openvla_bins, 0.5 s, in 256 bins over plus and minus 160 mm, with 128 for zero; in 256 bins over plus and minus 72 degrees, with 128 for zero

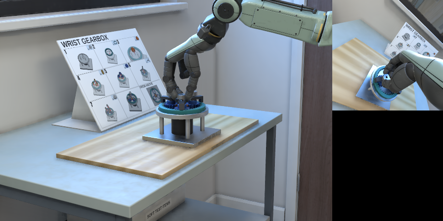R 44 -47 1467, 1 97 25, -81 -14 58, 16, tips 19 39 148, 31 75 149, 7 74 149, -13 51 67. Camera 451, -2 -97 -24

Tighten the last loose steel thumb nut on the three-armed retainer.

127 128 128 129 189 143 2 128 126 129 128 129 128 128 130 130 128 128 128
